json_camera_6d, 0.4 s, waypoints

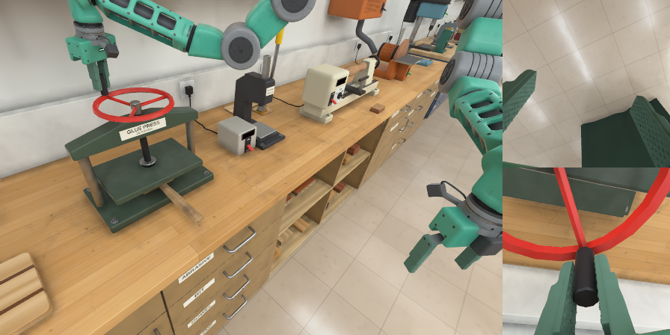R -425 -224 723, -17 76 63, -32 56 -76, 19. L 369 189 500, -7 79 61, 99 -1 13, 104. Base. Camera 1499, 7 -79 -61
{"right": {"position": [-0.425, -0.224, 0.723], "rotation": [0.931, 0.333, -0.151, -0.325, 0.562, -0.761], "gripper": 0.019}, "left": {"position": [0.369, 0.189, 0.500], "rotation": [-0.105, -0.617, 0.780, 0.992, -0.007, 0.128], "gripper": 0.104}, "base": [0.000, 0.000, 0.000]}

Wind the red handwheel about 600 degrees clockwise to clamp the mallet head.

{"right": {"position": [-0.422, -0.225, 0.724], "rotation": [0.929, 0.341, -0.147, -0.326, 0.560, -0.762], "gripper": 0.048}, "left": {"position": [0.370, 0.189, 0.501], "rotation": [-0.105, -0.617, 0.780, 0.992, -0.008, 0.127], "gripper": 0.104}, "base": [0.000, 0.000, 0.000]}
